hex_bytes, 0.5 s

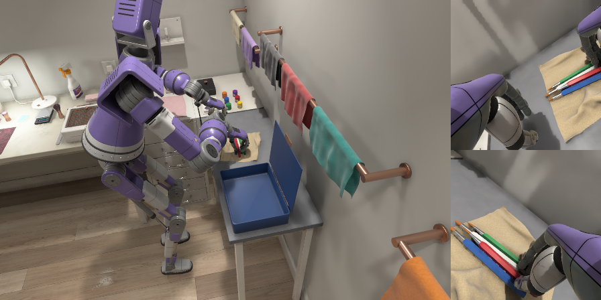R 2 1008 1181, 0 100 0, 96 0 26, 14, tips 16 32 125, 21 61 126, 4 59 125, -12 54 121. L -98 959 1349, -1 100 0, -97 -1 -25, 26, tips 15 -26 124, 21 -67 125, 4 -67 125, -13 -68 122. Base. Camera 1757, -4 65 76, 100 6 0

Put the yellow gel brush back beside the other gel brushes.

800800800800800800C517F27F47FF80080D8028008257FE80086580C800800800800800800BAD800800800800800800800800800800800800800800800
